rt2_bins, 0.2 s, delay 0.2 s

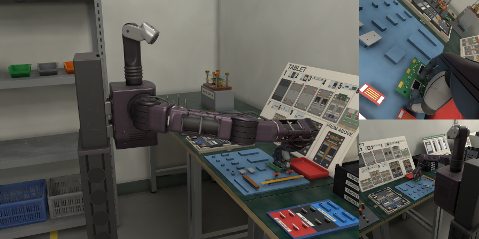R 559 -177 10, -6 -1 -100, -10 99 0, 13, tips 14 21 91, 14 58 92, 5 37 62, -9 33 56, -18 32 50. Base. Camera -90 -1266 565, 23 93 -28, 97 -24 -2

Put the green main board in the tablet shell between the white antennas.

0 128 128 128 128 128 128 235 128 132 128 129 124 128 128 128 128 128 128 128 128 128 128 128 128 128
